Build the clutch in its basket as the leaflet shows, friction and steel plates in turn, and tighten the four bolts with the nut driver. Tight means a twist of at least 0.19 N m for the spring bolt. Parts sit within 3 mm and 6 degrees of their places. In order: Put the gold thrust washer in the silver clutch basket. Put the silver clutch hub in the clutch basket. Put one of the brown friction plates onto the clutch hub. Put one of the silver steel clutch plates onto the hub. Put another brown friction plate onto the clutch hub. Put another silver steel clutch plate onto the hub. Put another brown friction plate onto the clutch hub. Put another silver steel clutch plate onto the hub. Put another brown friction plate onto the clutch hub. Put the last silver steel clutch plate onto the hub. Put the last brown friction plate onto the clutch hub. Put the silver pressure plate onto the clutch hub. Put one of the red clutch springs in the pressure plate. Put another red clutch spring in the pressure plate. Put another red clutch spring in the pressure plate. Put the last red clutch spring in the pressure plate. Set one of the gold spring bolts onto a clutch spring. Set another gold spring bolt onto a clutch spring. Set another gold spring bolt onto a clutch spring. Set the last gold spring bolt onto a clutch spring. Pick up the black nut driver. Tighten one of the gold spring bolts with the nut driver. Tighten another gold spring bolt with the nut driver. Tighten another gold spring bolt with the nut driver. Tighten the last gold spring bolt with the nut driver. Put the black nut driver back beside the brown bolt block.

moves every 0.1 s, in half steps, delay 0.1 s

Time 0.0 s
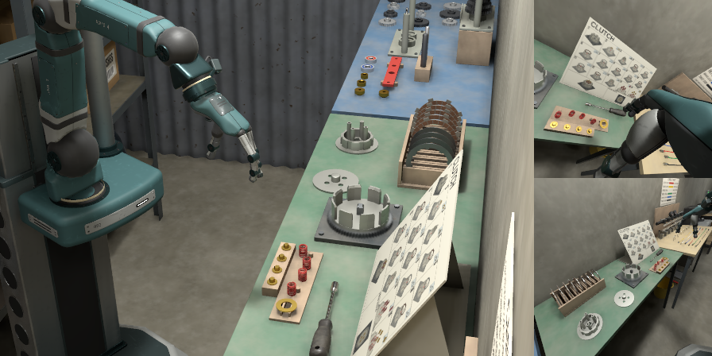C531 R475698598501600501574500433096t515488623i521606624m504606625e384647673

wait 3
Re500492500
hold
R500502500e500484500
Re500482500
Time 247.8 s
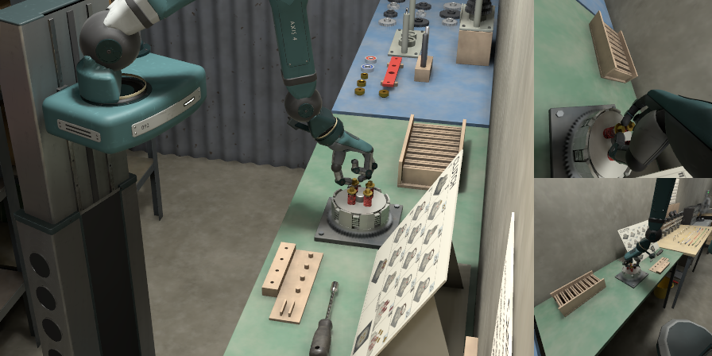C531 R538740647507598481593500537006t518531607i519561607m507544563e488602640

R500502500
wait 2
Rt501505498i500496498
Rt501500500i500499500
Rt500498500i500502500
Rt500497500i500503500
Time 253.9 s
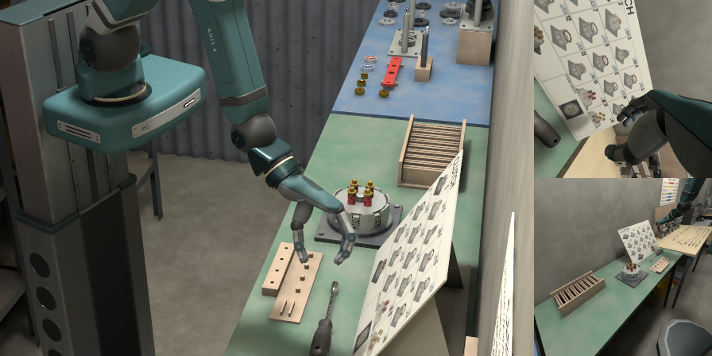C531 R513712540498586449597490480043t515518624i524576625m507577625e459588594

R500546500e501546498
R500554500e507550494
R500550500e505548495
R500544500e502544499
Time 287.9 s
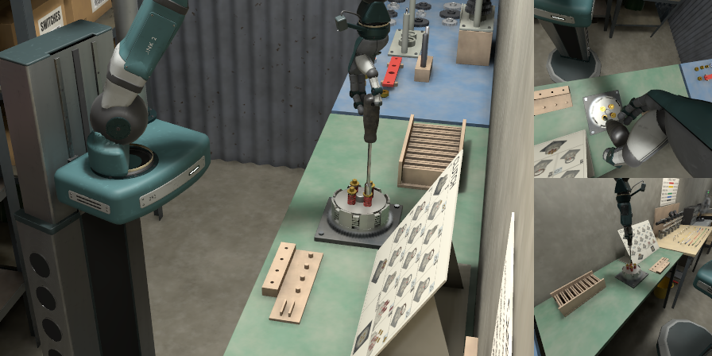C531 R543688638526580446466560572053t515513624i524581625m507581626e457614637

R491504490500384500500
R493504490501386502500
R495504489501392502500
R498502492500432500500
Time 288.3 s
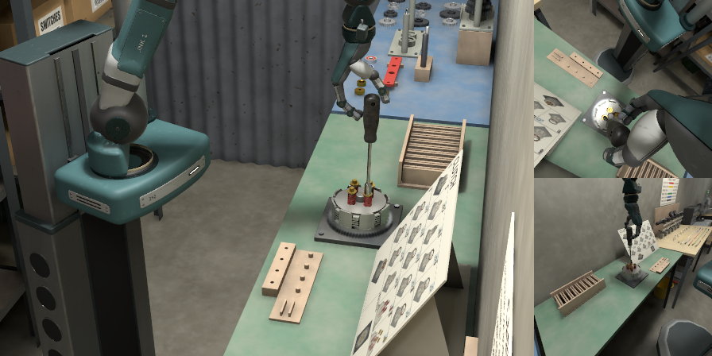C531 R543689638557580483423560523053t515513624i524581625m507581626e450611636

R499500498500474500500
hold
hold
Rt500506500i500495500m500494499
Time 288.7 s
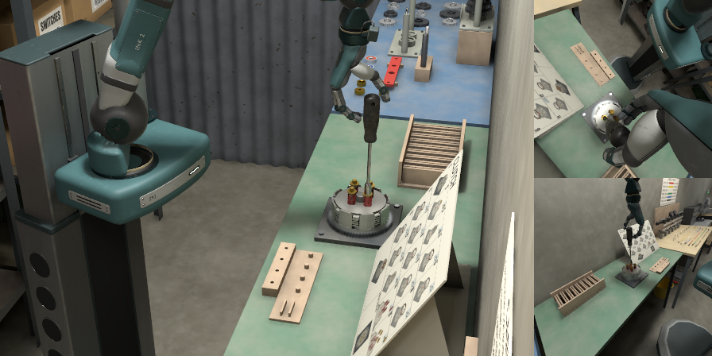C531 R543689638560580495420560507053t515513624i524581625m507581626e448610635

hold
Ri500495500m500495500
Rt500504500i500495500m500495500
Rt500503500i500495500m500496500
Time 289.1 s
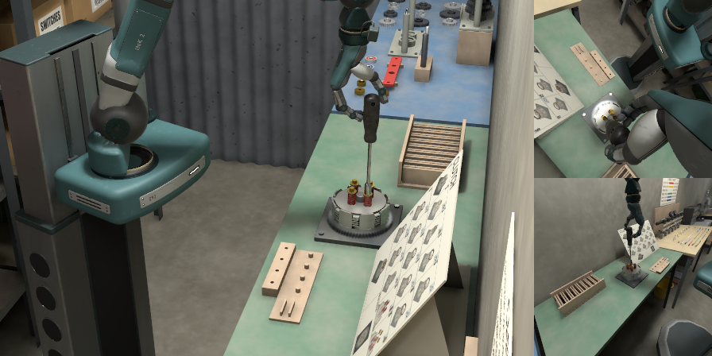C531 R543689638560580495420560507042t515518624i524576625m507575625e449610635

Rt500503500i500495500m500495500
Rt500498500i500495500m499500500
Rt500501500i500499500m500499500
Rt500506499i500498499m500498499
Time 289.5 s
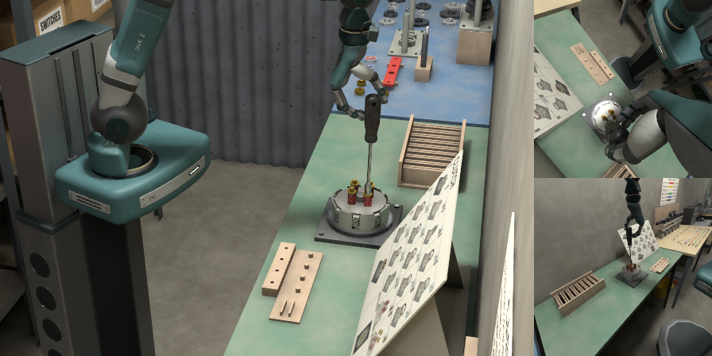C531 R543689638560580495420560507039t515518624i524571626m506573625e449610635

Rt500510499i499497499m500496499
R500500500500508500500t500507499i499497499m500497499
R501500504500546500500t500507499m500496499
R505500509499590498500t501507499i500496500m500495499
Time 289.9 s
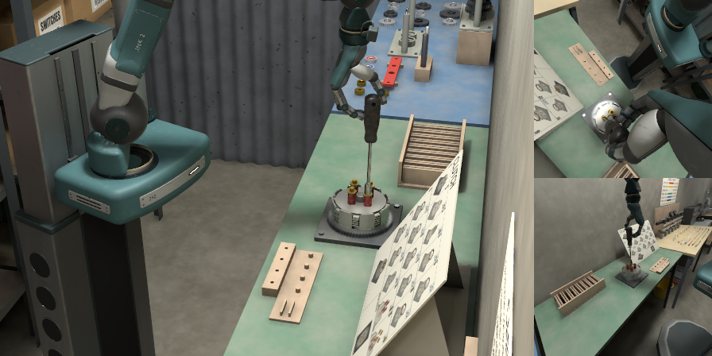C531 R543689638559580491421560512037t515520624i524571625m506573625e449610635

R508502512499612498500t501508499
R509502510500618500500t501509498i500495499m500494498
R510500505500618500500t501511498i499495499
R514500504499618498500t502512498i499494499m499492498
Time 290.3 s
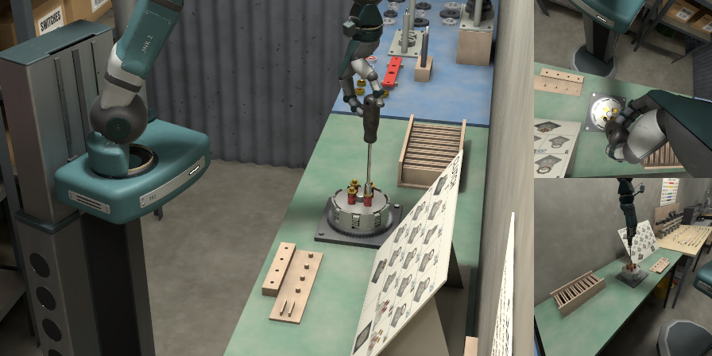C531 R543689638535580451453560565036t515521624i524571625m507573625e454612637

R513502502499618498500
R512502499499618498500
R513500494499618498500
R512500492500618500500
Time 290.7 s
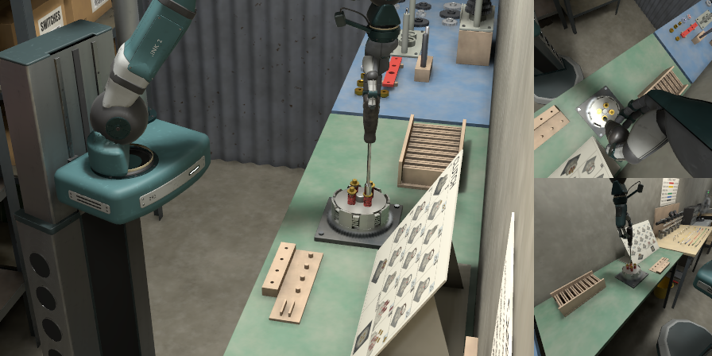C531 R544689639486580441518560578035t515521624i524571626m506572625e461616637

R509502489500618500500
R507502488500618500500
R504502486500618500500
R502502487500618500500
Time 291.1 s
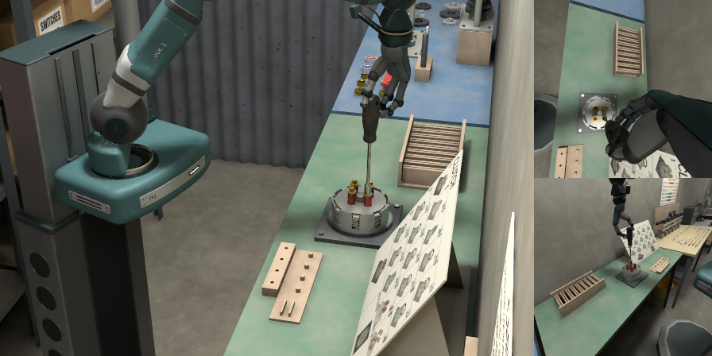C531 R545689638447580472570560538035t515521624i524571626m506572625e466619635

R498502486500618500500
R494500487500618500500
R492500488500618500500
R490502488501618502500
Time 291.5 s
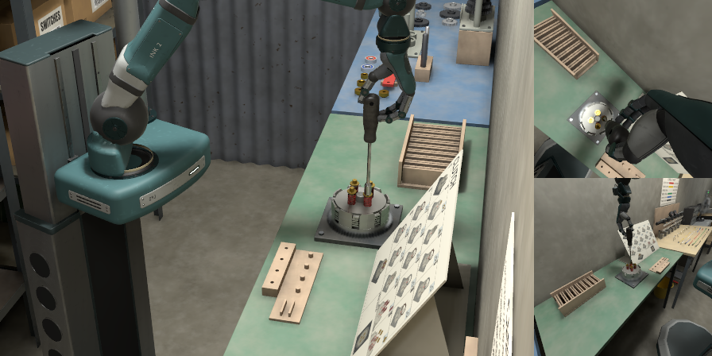C531 R545689637444580521575560472035t516521624i524570626m506572625e463618632

R491502490501618502500
R490502493501618502500
R487502498501618502500
R485500500501618502500
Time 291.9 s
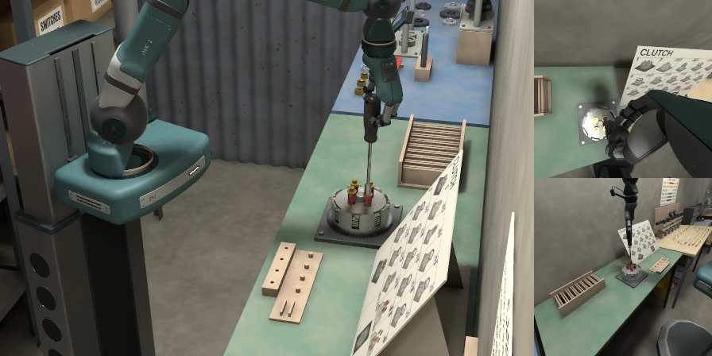C531 R544689636480580556528560425035t516521624i524570626m506572625e457614631

R486500502501618502500
R487502506501618502500
R488502508500618500500
R491500511500618500500
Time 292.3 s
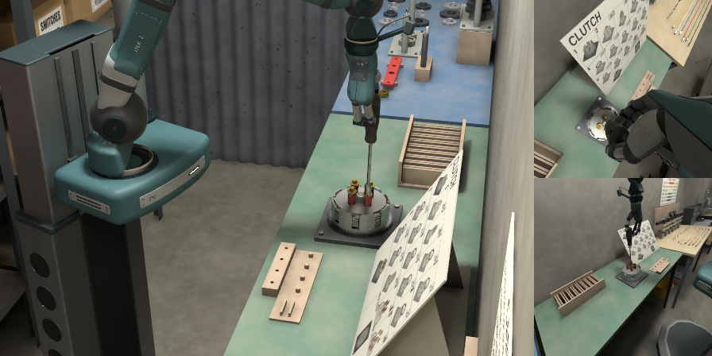C531 R543689636529580553462560430035t516520624i524570626m506572625e450611632

R495502512500618500500
R498502513500610500500
R498500509500570500500
hold
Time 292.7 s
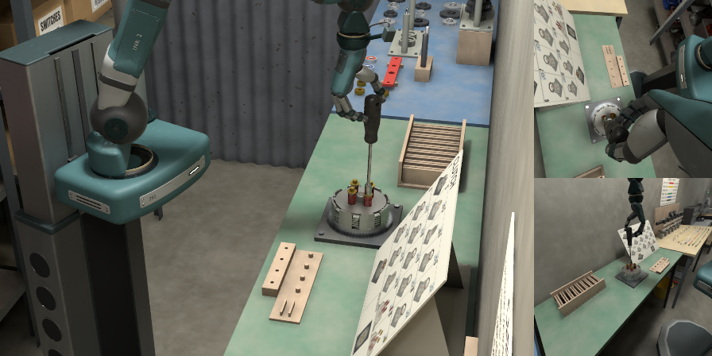C531 R543689637558580516423560479035t516521624i524570626m506572625e447610634

R502502501500504500500
Rt500512498
hold
R502500499t500509499i499496499m501496499
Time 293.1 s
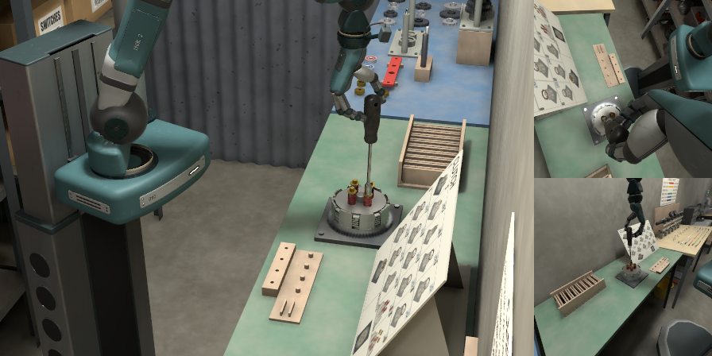C531 R543689637558580513421559483035t515521624i524570626m506572625e448610634

Rt500503500i500499500m500498500
R502498499499496498500t501499500i500501500m500501500
R502496499499484498500t501497500i500503500m500503500
R503496497499466498500t500495500i500505500m500506500
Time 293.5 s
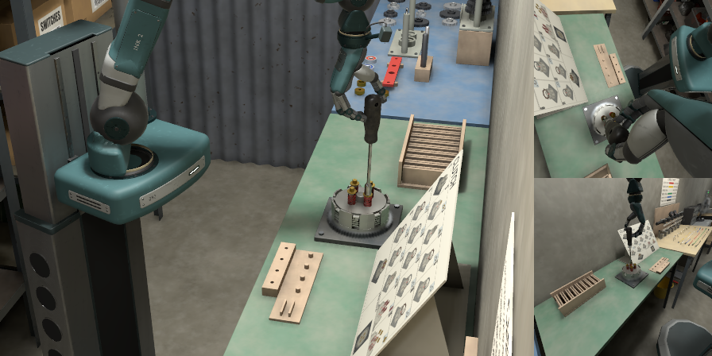C531 R543689637558580514422560481038t515519624i524572626m506572625e448610634

R504496493500432500500t500491500i500511500m500509500
R505496490500402500500t500495500i500509500
R507496490500388500500i500505500
R510498491500386500500
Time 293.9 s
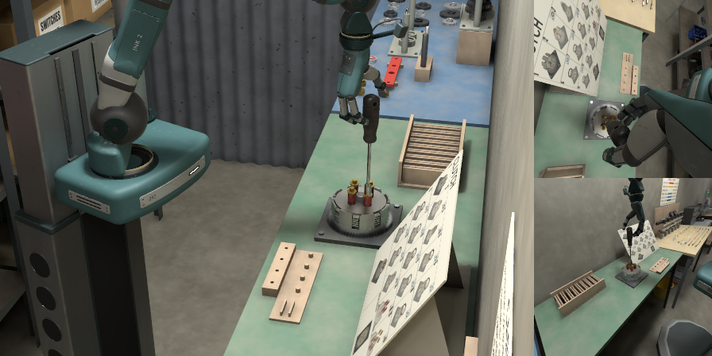C531 R543688637542580542443560444054t515512624i524582626m506581625e448610633

R510500493500384500500
R513502496499384498500
R513500501501384498500
R511500503500384500500
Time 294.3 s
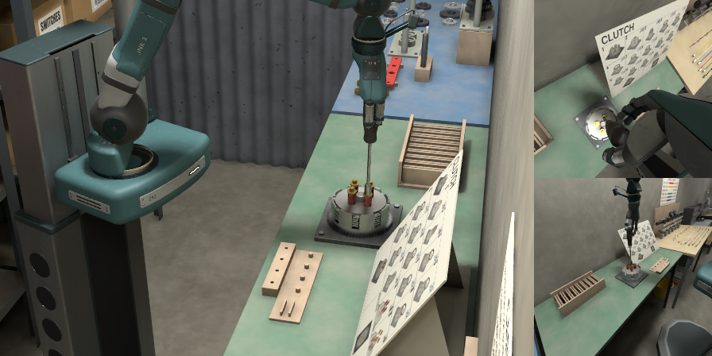C531 R544688636497580560504560420054t516512624i524582626m506582625e453612631

R512500505500386500500
R510500507500386500500
R507500510499386498500
R505500511499384498500
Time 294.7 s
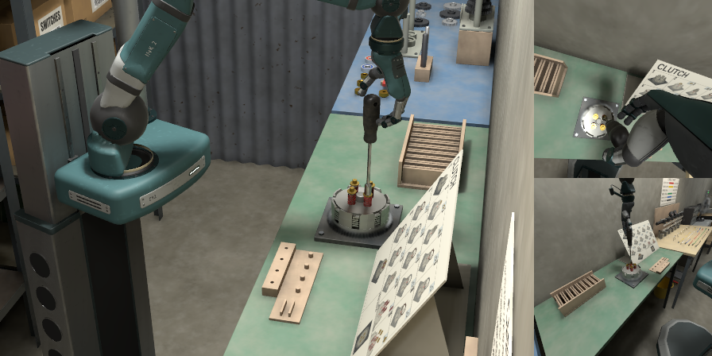C531 R545688637453580538561560449054t516512624i524582626m506582625e460616631

R503500512500384500500
R501500512500384500500
R499500513500386500500
R495500512500386500500
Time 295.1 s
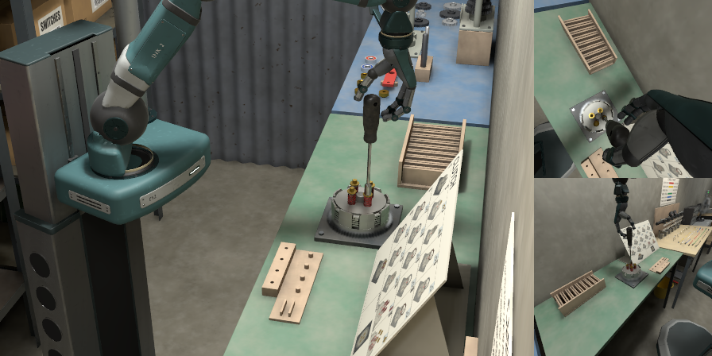C531 R545688638441580491579560512054t516512624i524582626m506582625e465618633

R493500510500384500500
R492500509500386500500
R490500507500386500500
R489500505500384500500
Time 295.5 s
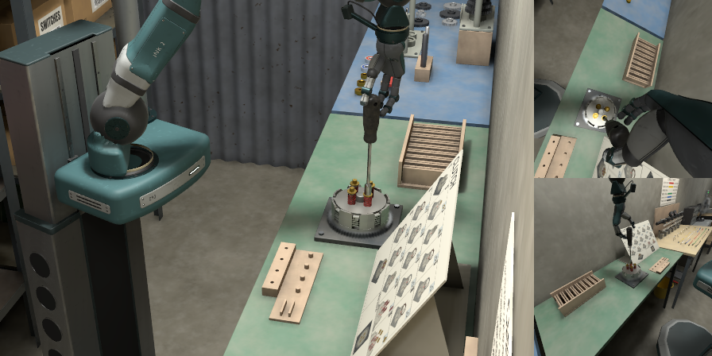C531 R544688638466580450545560566054t516512624i524582626m506582625e464618636

R488498501500384500500
R487498499501386502500
R487500498501386502500
R488502495500386500500
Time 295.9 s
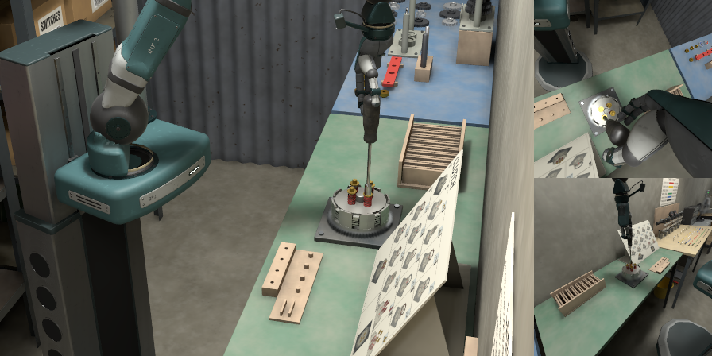C531 R544688638514580442481560578054t516512624i524582626m506582625e459615637

R490504493500384500500
R491504490500384500500
R493504490501386502500
R495504489501392502500
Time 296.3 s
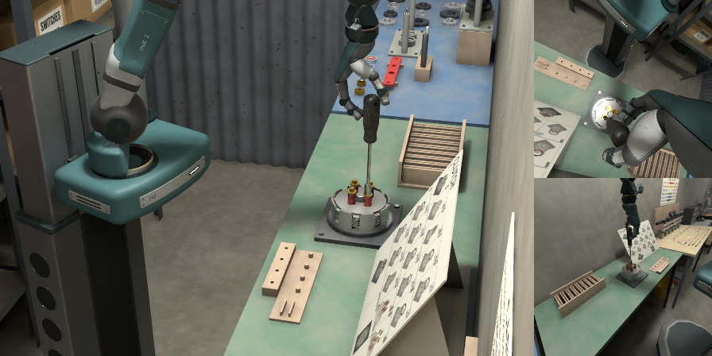C531 R543689638556580477426560530054t516512624i524582626m506582625e450611636

R498502492500432500500
R499500498500474500500
R500500500500496500500
hold
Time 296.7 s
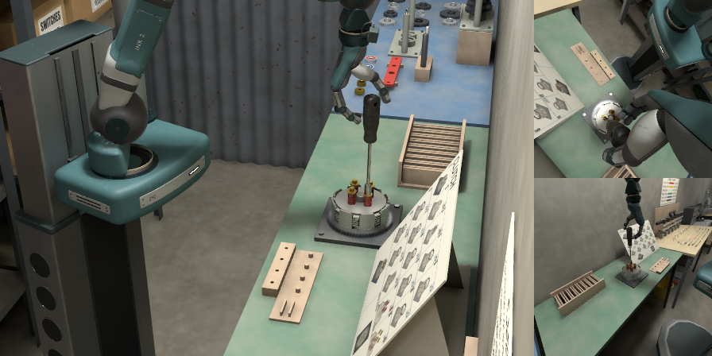C531 R543689637560580495420560507054t516512624i524582626m506582625e449610635

Rt500506500i500495500m501495500
R500500500
Rt499506500i500495500m500495500
Rt499504500i500494500m500495500
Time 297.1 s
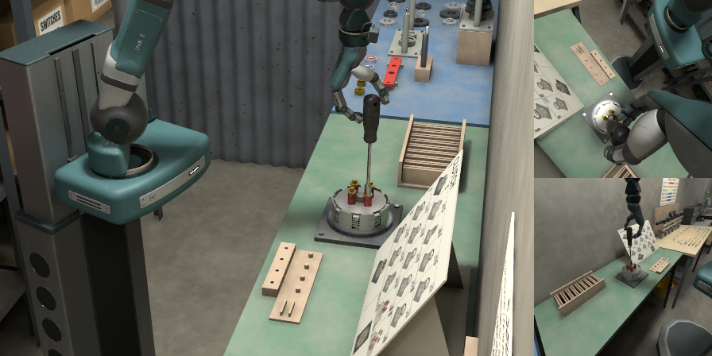C531 R543689638560580495420560507044t515517624i524577626m507577625e449610635

Rt500504500i500494500m500495500
Rt500499500i500494500m500499500
Rt500501500i500498500m500499500
Rt500506499i499497499m500497499
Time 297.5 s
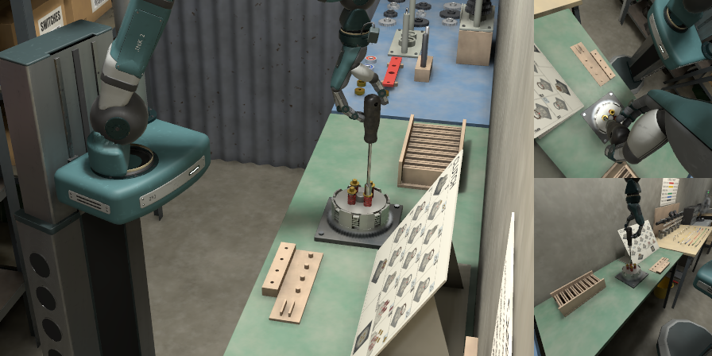C531 R543689638560580495420560507041t515517625i524572626m507575626e449610635

Rt501511499i499496499m500495499
Rt501509499
R500500500500508500500t501509499i500495499m500494499
R502500506500548500500t501509498m500493498
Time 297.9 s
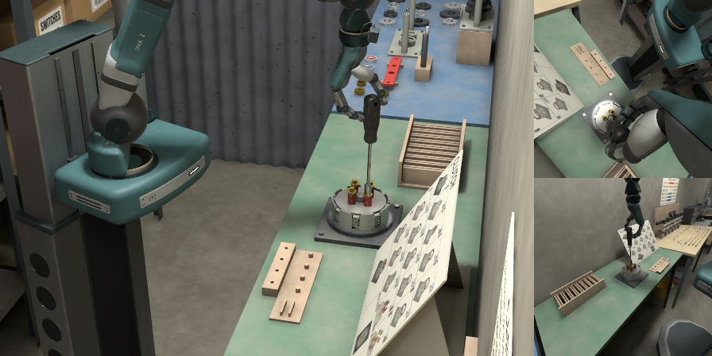C531 R543689637560580495420560507039t515520624i524572626m507575626e449610635

R505500509500590500500t501510498i499494499
R508500512499612498500t501511498
R509500510499618498500i499494499m499492498
R510500507499620498500
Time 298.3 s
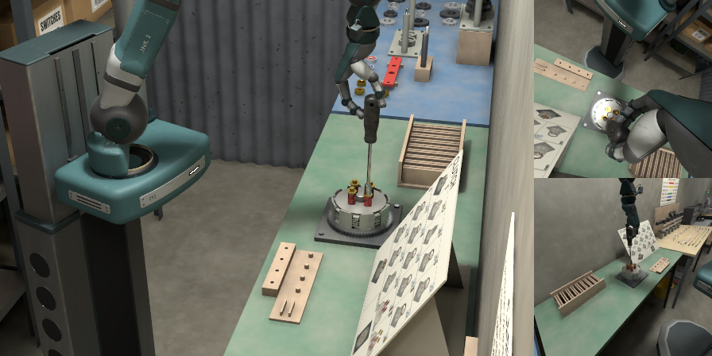C531 R543689638544580460440560553038t515520624i524572625m507575626e453612637

R512500505499618498500m500492498
R513500502499618498500
R512500499499616498500
R511500495499618498500
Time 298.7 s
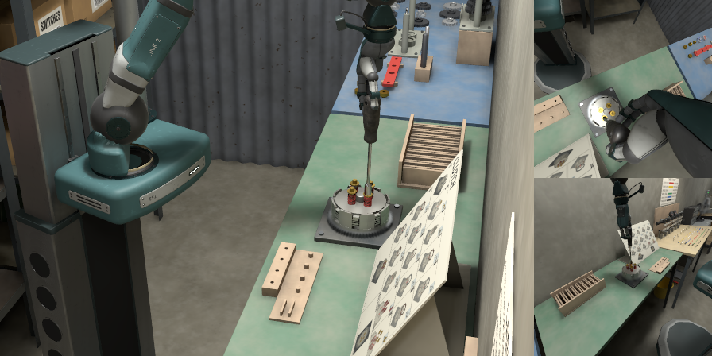C531 R544689639499580440501560580038t515521624i524572625m506575626e460616637

R510500493500618500500
R510500491500618500500
R507500490500618500500
R504500486500618500500
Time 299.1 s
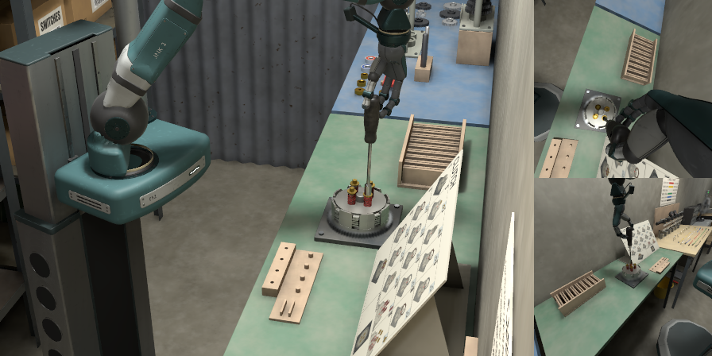C531 R545689638454580461561560552038t515520624i524572625m507575626e465619636

R502500487500618500500
R500500485500618500500
R496500487500618500500
R494500487500616500500
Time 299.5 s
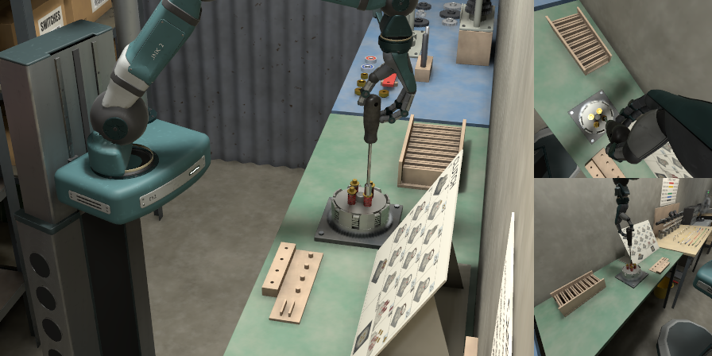C531 R545690637441580509579560488037t515520624i524572625m507575626e465618633

R491500490501618502500
R490500493501618502500
R488500493500618500500
R486500496500618500500
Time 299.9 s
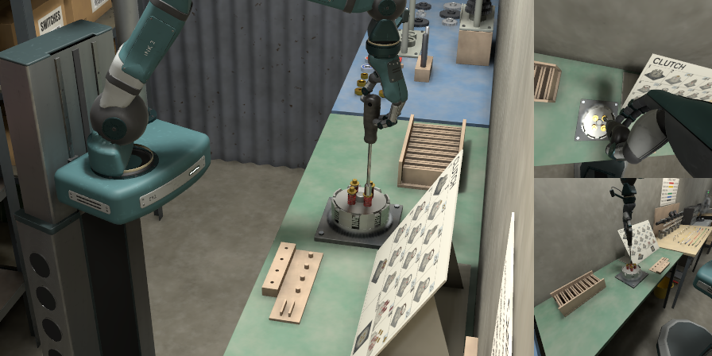C531 R544690637468580551543560433037t515520624i524571625m507575626e459615631

R487500499501618502500
R488500503501618502500
R489500505501618502500
R490500507500616500500
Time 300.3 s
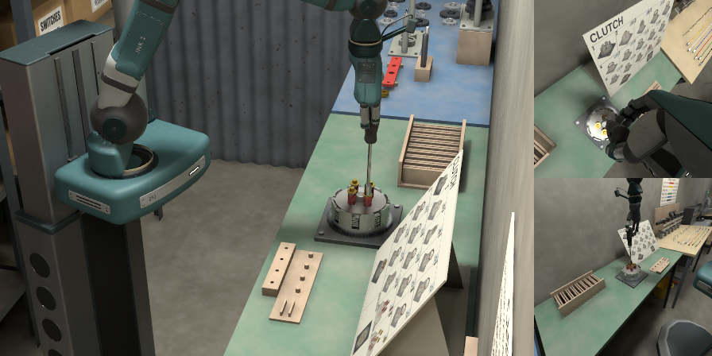C531 R544690637517580558477560423038t515520624i524571625m507575625e452611632

R492500509500618500500
R493500510500618500500
R495500512500610500500
R498500509500570500500
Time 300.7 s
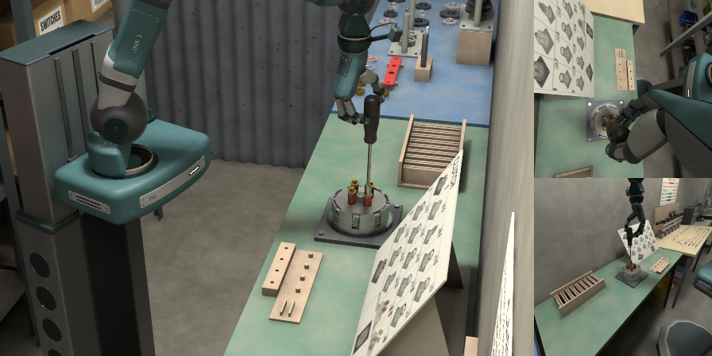C531 R543690637554580525427560466038t515520624i524571625m507575626e448610633

R501500504500528500500
hold
R502500499
Rt503508499i499496499m499494498
Rt501503500i500499500m500498500
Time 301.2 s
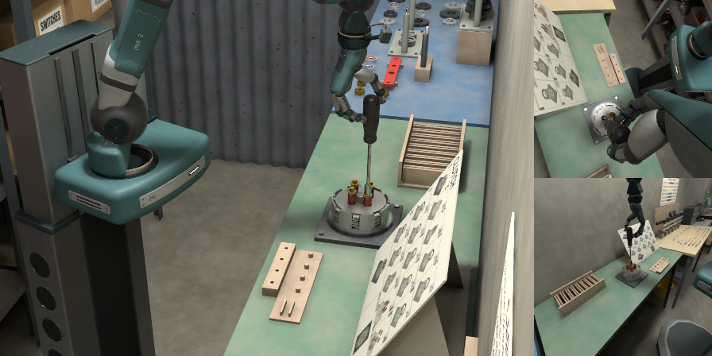C531 R543690637558580513422559482037t513520624i524571625m507575626e448610634

R502498499499498498500t500499500i500501500m500501500
R502496499499486498500t500497500i500503500m500503500
R501494498499468498500t500495500i500505500m500505500
R502494493500434500500t502492500i499510500m500507500
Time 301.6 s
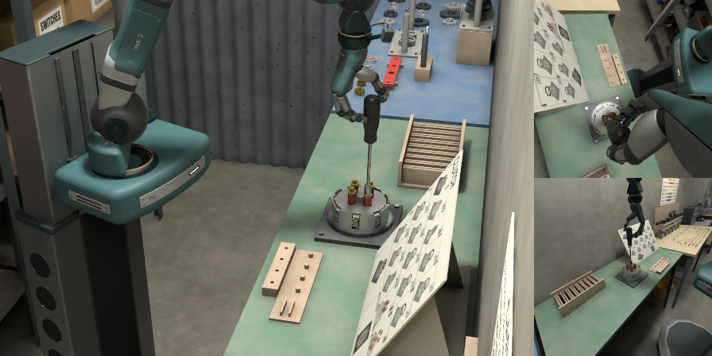C531 R543689637557580520424560474044t512517624i525575626m507578625e448610634

R505496488500402500500t502495500i499507500m500504500
R509498489500386500500t502497500m499501500
R510498493500384500500
R509500495500384500500t501500500
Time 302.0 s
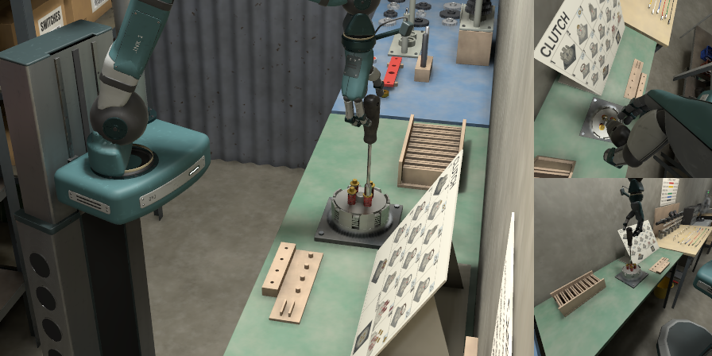C531 R544688637533580550456560433054t514512624i524582626m507582626e449610633

R512500497499382498500
R512500499499384498500
R513500502500384500500
R512500505500384500500
